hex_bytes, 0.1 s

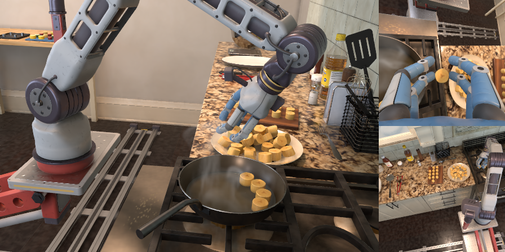R 104 322 749, -42 81 41, 21 -36 91, 26, tips 18 -21 146, 18 21 146, -18 21 147, -18 -21 147. Base. Camera 1398, 1 40 92, 100 -3 0

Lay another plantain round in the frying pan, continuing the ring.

7FE70D7EA7F781C7C0CB080080080080080080080080080080080D800800800800
